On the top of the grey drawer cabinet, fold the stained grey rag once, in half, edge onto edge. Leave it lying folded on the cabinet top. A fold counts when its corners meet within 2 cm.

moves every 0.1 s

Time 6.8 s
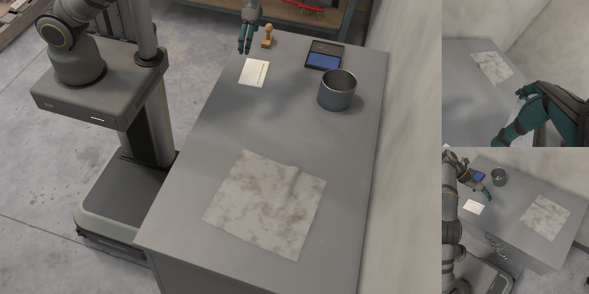C553 R520655456500600500467500406081t513490603i518589604m503590605e452607455

R499499499
R498502492500498500500t500506501i500494501m500494500
R498507481500496500500t500511501i500489501m500488500
R497513468500493500500t500511501i500488501m500488500
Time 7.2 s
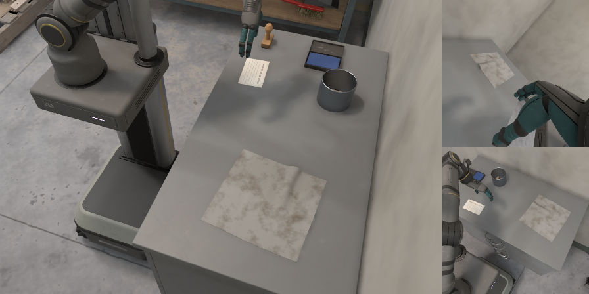C553 R520657452500600500469500405071t513497605i518581606m503582605e451606454

R497517460500491500500t500512500i500489500m500488500
R497520456500489500500t500511500i500489500m500488500
R497521455500488499500t500512500i500489500m500488500
R497522455500487499500t500513500i500489500m500488500
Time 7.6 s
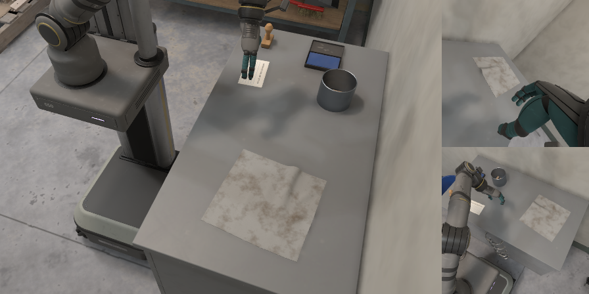C553 R519665436500600500483500401045t513510605i518567606m503567605e446603445

R497523455500487499500t500511500i500490500m500489500
R497524456500487500500t500504499i500496499m500498499
R497525457500486500500t501518496i500487497m500494498
R497526458500485500500t500502500i500498500m500498500
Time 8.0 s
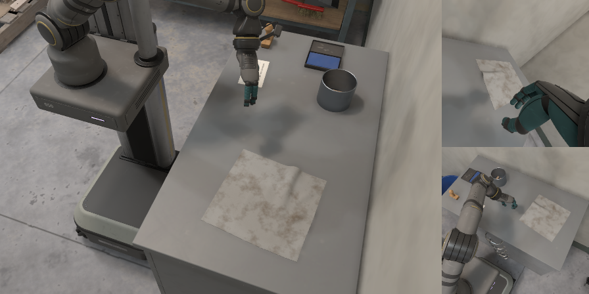C553 R519674420500600500501500400022t513524603i518556604m503560604e442602438

R497528458500485499500t501508499i500494499m500496500
R497530460500484499500t502518494i499487496m500491498
R497531461500483499500t500496501i500503501m500500501
R497529467500484500500m500502501
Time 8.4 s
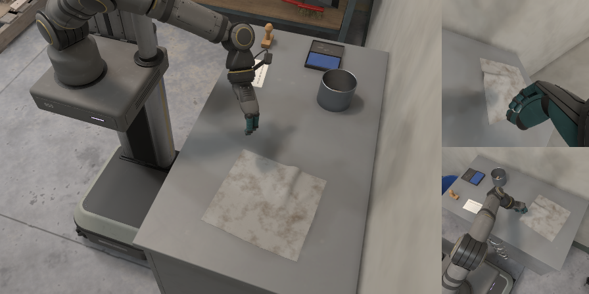C553 R518685406500600500521500402010t514530602i517551604m503555604e439604431

R497525474500486500500
R498517484500491500500
R499508492i500501500m500501500
R499502497500499499500
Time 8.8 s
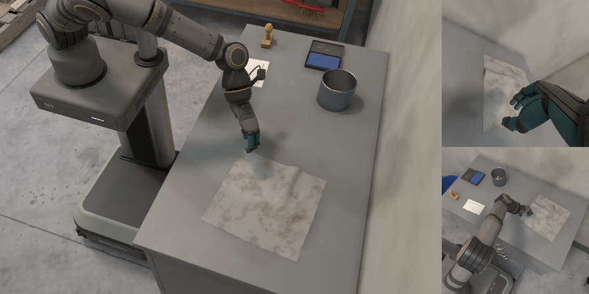C553 R518691400499600500531500405025t513520605i518559606m503558605e438606427

hold
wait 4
R498498500
hold
hold
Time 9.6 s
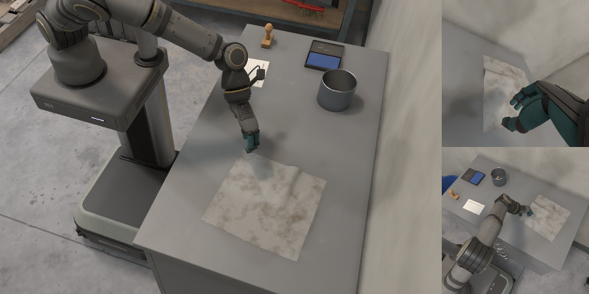C553 R518691400500600500531500405026t513520605i518559605m503559605e438606427

hold
R499509500
R499519500
R499528500
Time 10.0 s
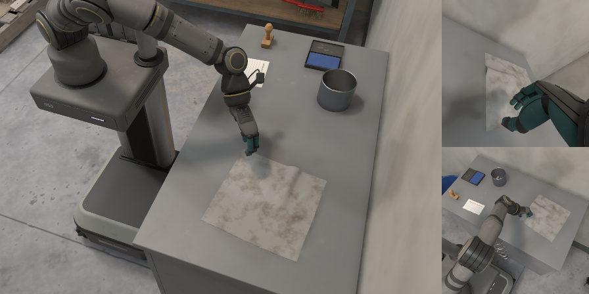C553 R518694400500600500531500405026t513520605i518559605m503559605e439607426

R499529499
R499525500
R499519500
R499512500
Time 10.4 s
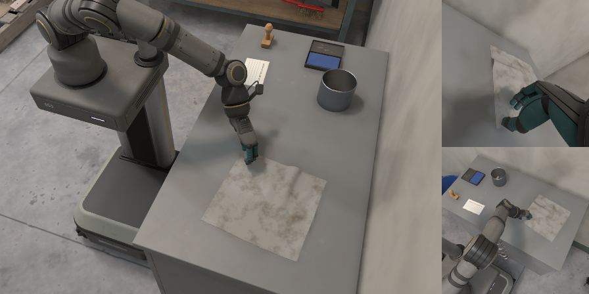C553 R518704400500600500531500405026t513520605i518559605m503559605e442612425

R498507499
R498503499
hold
R499500500
hold
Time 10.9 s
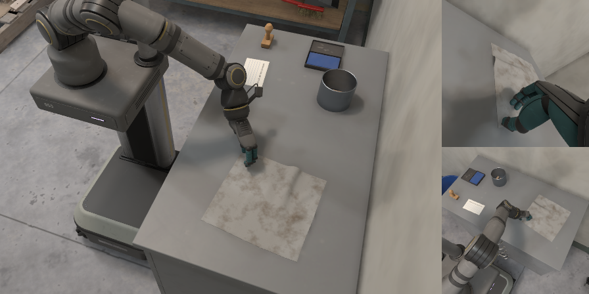C553 R518706400500600500531500405026t513520605i518559605m503559605e443613425

hold
R499500500
R499501500
hold
hold
R499501499
hold
hold
R499502500
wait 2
Rt500505500i500495500m500495500
hold
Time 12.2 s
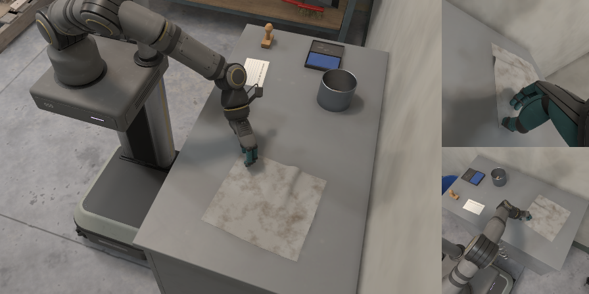C553 R518706400500600500531500405023t512521605i518557606m503556605e443613425

Rt500505500i500494500m500495500
Rt500505500i500494500m500495500
Ri500494500m500495500
Rt500505500i500494500m500495500
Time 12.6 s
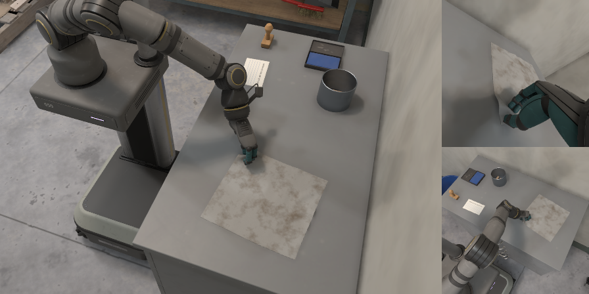C553 R518706400500600500531500405012t512526605i518550606m503550605e443613425

Rt500505500i500494500m500495500
Rt500505500i500494500m500495500
R498501500t501505500i500493499m500495500
Rt501505500i500493499m500495500
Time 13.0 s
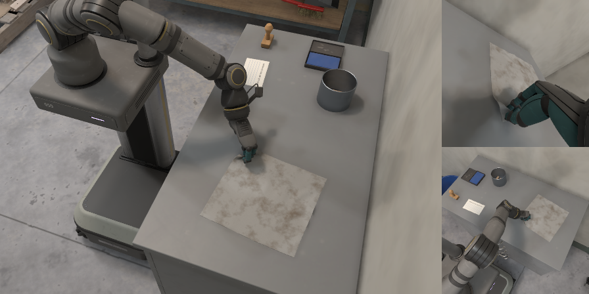C553 R518706400500600500531500405002t512530605i518544606m503545605e443613425

R499502500t500506500i500494498m500495500
R499502499t500506499m500494499
Rm500497498
R498502500t502514495i499491496m501495497
Rt503520493i498488495m501493497
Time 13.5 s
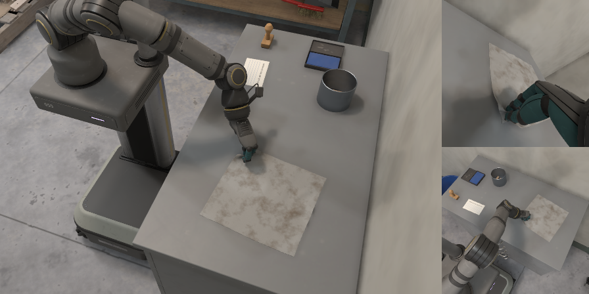C553 R518706400500600500531500405000t512530606i518541605m503543606e443613425

Rt503522491i498487494m501492496
Rt503522492
hold
hold
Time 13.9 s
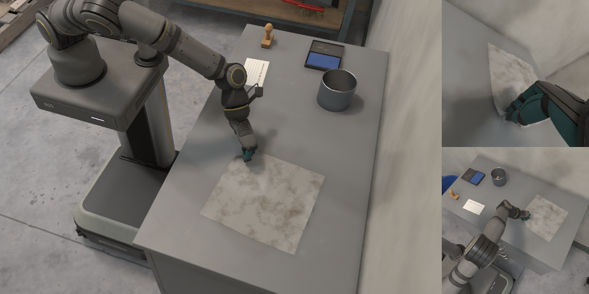C553 R518706400500600500531500405000t510531605i517541605m504542606e443613425

hold
Ri500487494
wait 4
R501499496505499502500
R503495492509499503500
R506491486514500505500
R509487481517500506500
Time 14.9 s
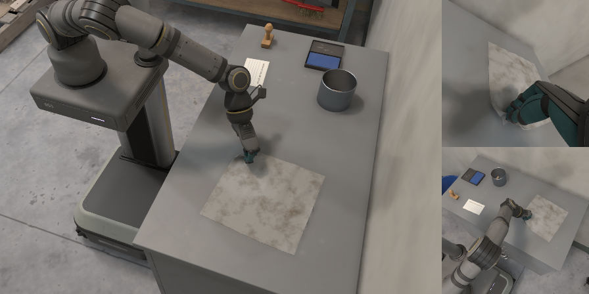C553 R519705398496600509532510406000t510531605i517541605m504542606e442615422

R511489472519500506500
R512491465519501505500
R511495461515502501500
R509496460510503496500
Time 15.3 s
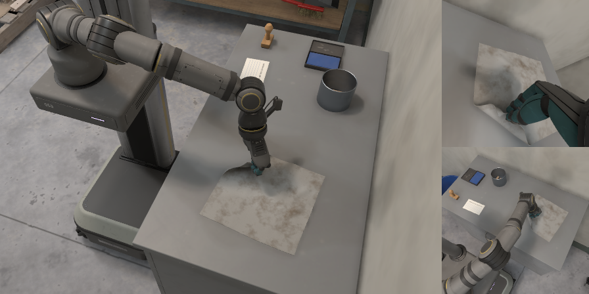C553 R524701388490594532529533410000t510531605i517541605m504542606e444628417

R506497459504503490500
R505497459499504486500
R502498459496505484500
R501497459495507484500
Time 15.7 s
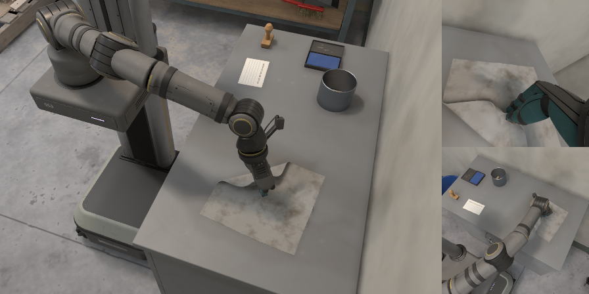C553 R526701375503594535529532410000t510531605i517541605m504542606e443635413

R497498460496510486500
R493499460497513487500
R489500464499516488500
R487500469501517489500
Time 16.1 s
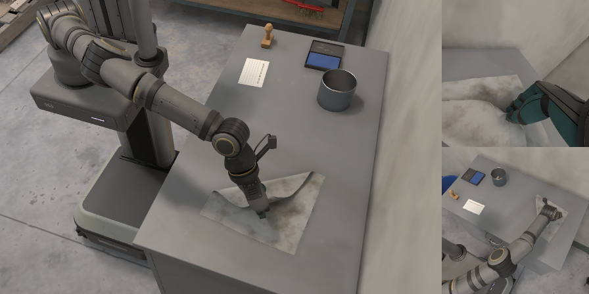C553 R526700360523593529522523405000t510531605i517540605m504542606e439636409

R485499477506518492500
R484498485509517494500
R482498493513516496500
R481497498515515498500
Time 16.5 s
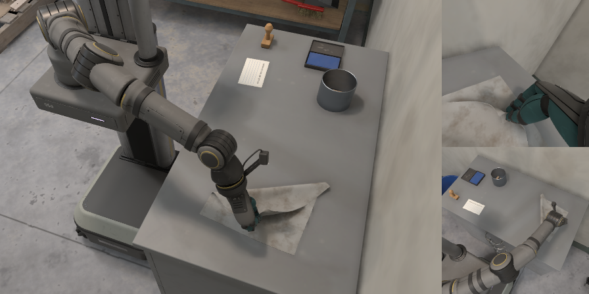C553 R520700352540587530501532405000t510531605i517540605m504542606e435636407

R480497501516514499500
R480497502516514500500
R481497504516513500500
R481497504516514501500
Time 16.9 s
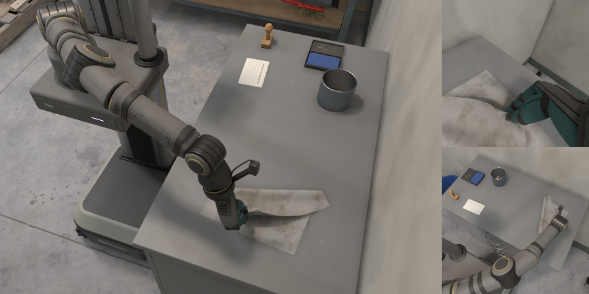C553 R514699352547579539485550415000t510531605i517540605m504542606e431636405

R481498505515514502500
R481498506515515503500
R482499506514515504500
R483500506513516505500
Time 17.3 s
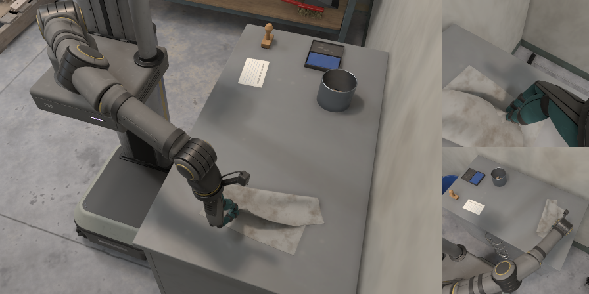C553 R507698354553573544468564430000t510531605i517540605m504542606e429635403

R483501506512516506500
R483502506511517507500
R483503506511517507500
R483504507510517507500
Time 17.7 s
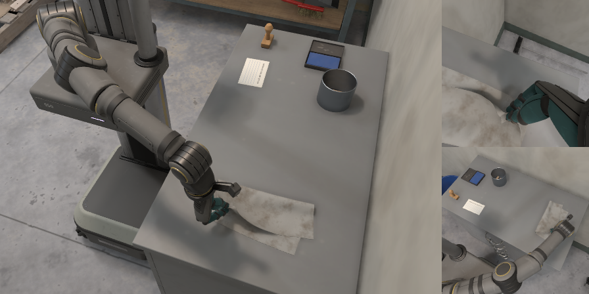C553 R502699356556571543452570446000t510531605i517540605m504542606e428635403

R483505508507518504500e490487498
R482505509504519502500e482479497
R483505509501518501500
R486504508501514500500
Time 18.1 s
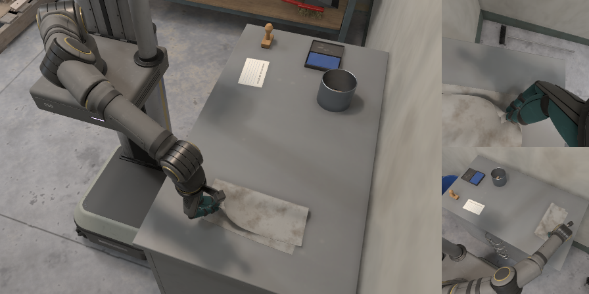C553 R496701359563571533437571467000t510531605i517540605m504542606e422629402

R492502505500508500500
hold
hold
hold
hold
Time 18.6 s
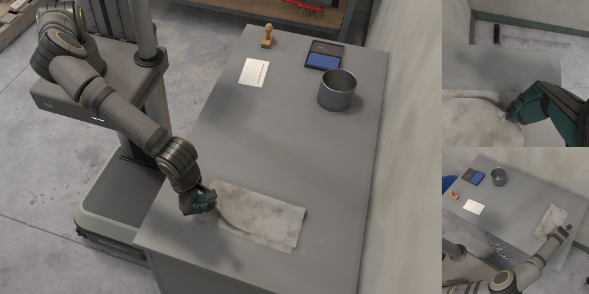C553 R494702360565571528435571471000t510531605i517540605m504542606e420627402

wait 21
R498499501
R497499503
R496499504
R496499505
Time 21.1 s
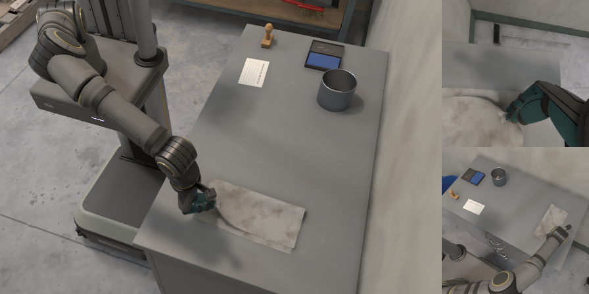C553 R494702361565571529435571471000t510531605i517540605m504542606e419626402

R496499505
R496500505
R496500505
R496499504
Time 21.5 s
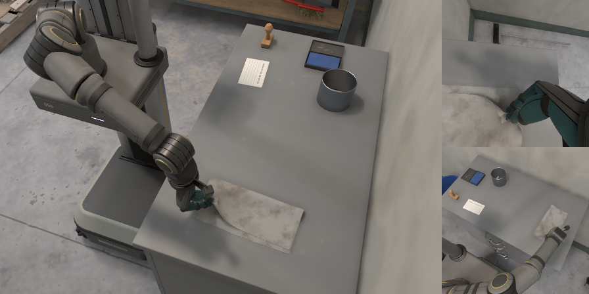C553 R493702363565571528435571471000t510531605i517540605m504542606e417624402

hold
R498499501
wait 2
R499499498
R499499495
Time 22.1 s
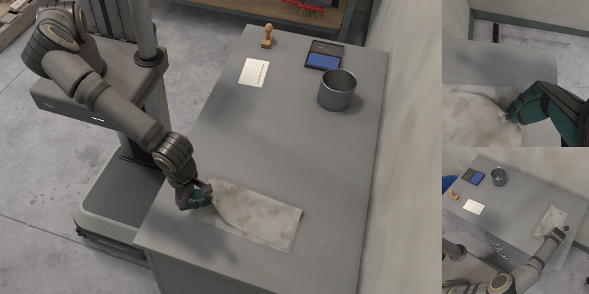C553 R492702363565571528435571471000t510531605i517540605m504542606e417623402

R499499493
R499499493
R499499493
R499500494
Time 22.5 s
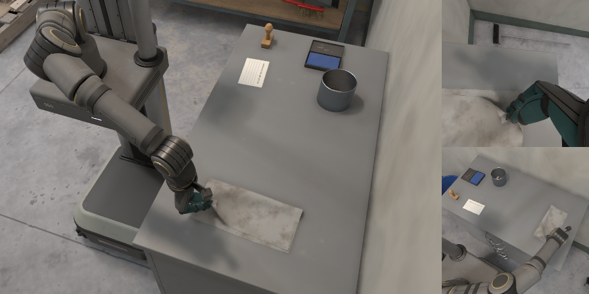C553 R492702361565571529435571471000t510531605i517540605m504542606e417625402

R499500496
hold
hold
hold
R500498500498500504500t504517493i499491496m499496497
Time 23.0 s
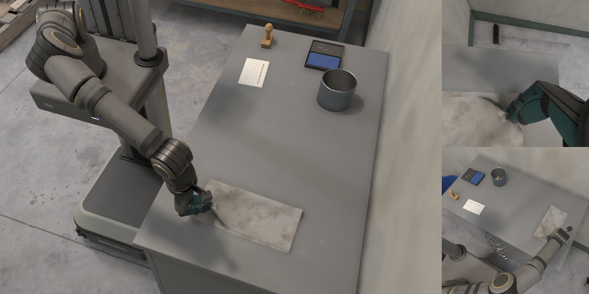C553 R492702360565571529435571471000t510531605i517540605m504542606e418626402

R501498500496500509500t503503498i501504501m499507500
R501498500494500514500t503487499i501520501m499518500
R502498500493500517500t503482499i502523500m500522500
R501498500492501518500t502480500i501521499
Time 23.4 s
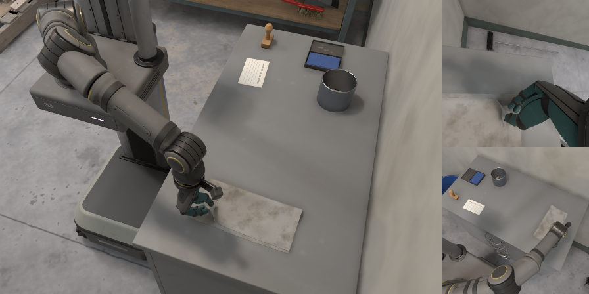C553 R492702359553581524426558467019t512524604i517554606m503557606e425626404

R501498501492500518500t501489500
R501498501492500518500i500505500
R502499501492500518500t500499500
R502499502490501517500
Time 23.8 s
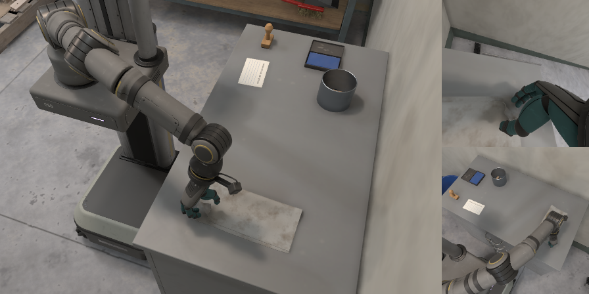C553 R492702359533593515415536463040t513513604i518566605m503565605e436630409

R501500502488501516500
R500500502486501514500
R499502502485501513500
R499502502484501511500
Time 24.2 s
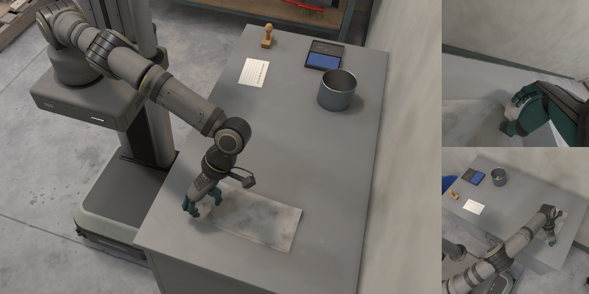C553 R492702359517599501410516460040t513513604i518566605m503565605e443634414

R499504502484502510500
R498507502
R497510500496501503500
R492508497500500502500
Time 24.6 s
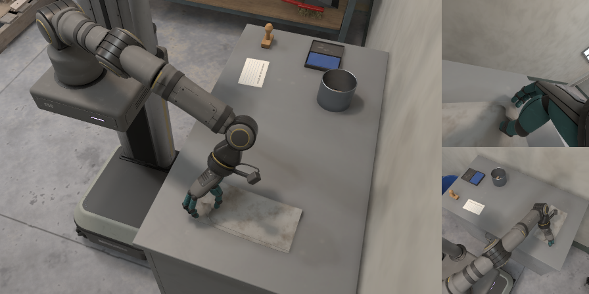C553 R492705360506599485408499461040t513513604i518566605m503565605e447636417

R489503496502500503500
R485500495503500505500
R483499494504500505500m500501500
R482499493504500505500
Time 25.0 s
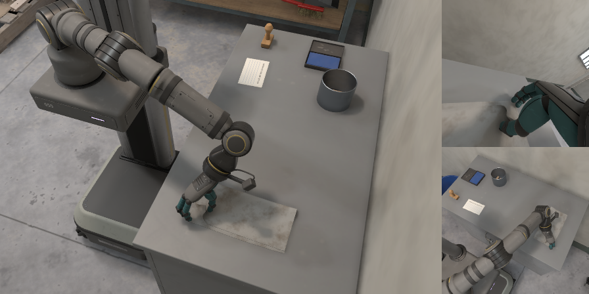C553 R487706358501599488408496461040t513513604i518566605m503565605e446636415

R482499494504500505500
R485500495503500504500
R488501496502500503500
hold
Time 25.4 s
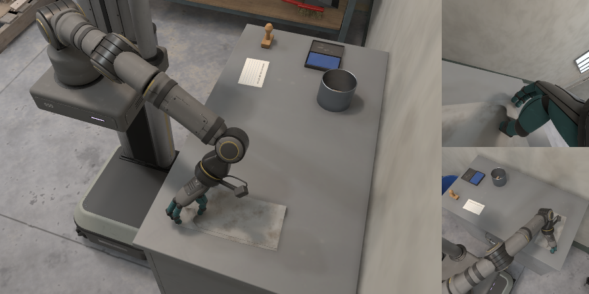C553 R482706356496600492408493460041t513512604i518566605m503566605e444636414

R496502499
Rt500501501
Rt500502501
R498502500
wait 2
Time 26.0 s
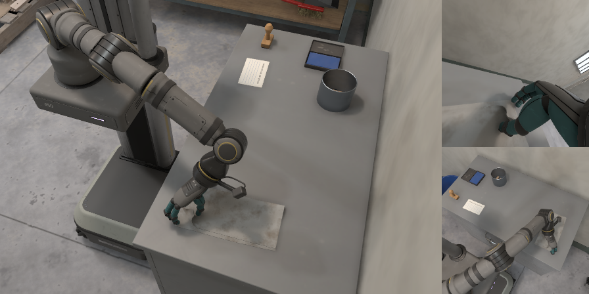C553 R481705356495600492408493460041t513512605i518566605m503566605e444636414

R499494500500500501500t499503499
R500484500
R502470502501500500500
R505460504502500499500t500499500
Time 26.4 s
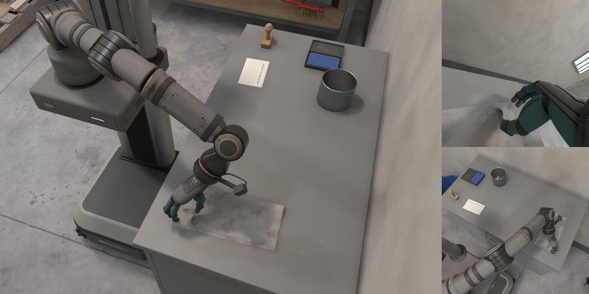C553 R481701356495600493409492460038t512515604i518566605m503566605e443634414

R506455506503500497500
R507455507503500496500
R507460507503500495500
R505468507503500495500
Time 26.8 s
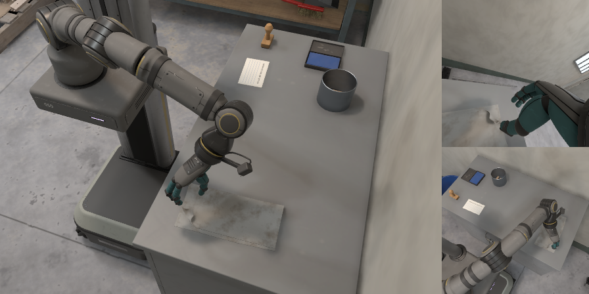C553 R484685358499600496408498460040t512514604i518566605m503566605e442626415

R503481504
hold
R500498500
hold
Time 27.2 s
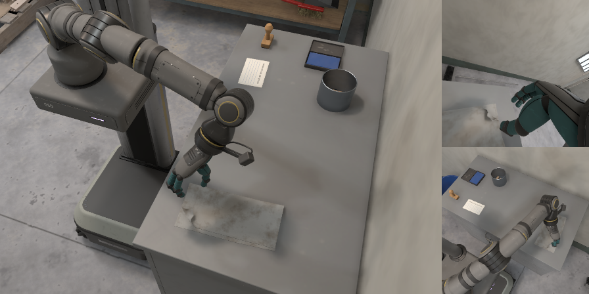C553 R485680359502600498408501460040t512514604i518566605m503566605e441624416

hold
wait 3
R498500501
hold
hold
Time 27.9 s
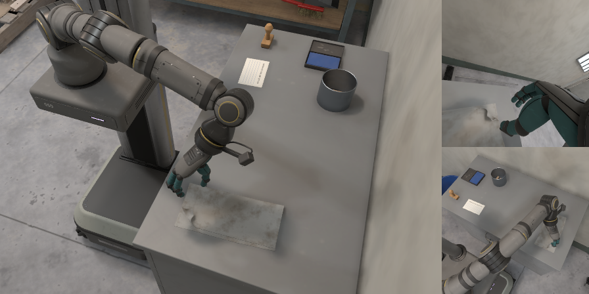C553 R485680360502600498408501460040t512514604i518566605m503566605e441624416

hold
R497507499500498503500
R495516498499496507500
R493524497498494509500
R492528497497494510500
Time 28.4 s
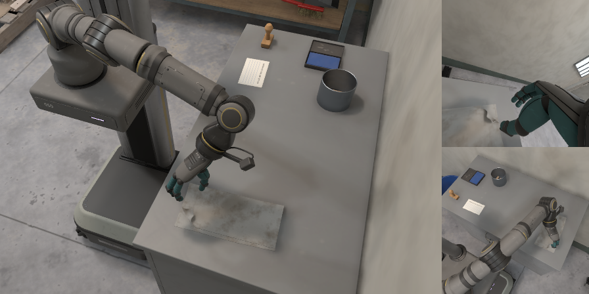C553 R484684359497600497410496457040t512513604i518566605m503566605e443627416

R492530498497494509500
R493531498497495507500
R494532499497497504500e506512501
R495531499
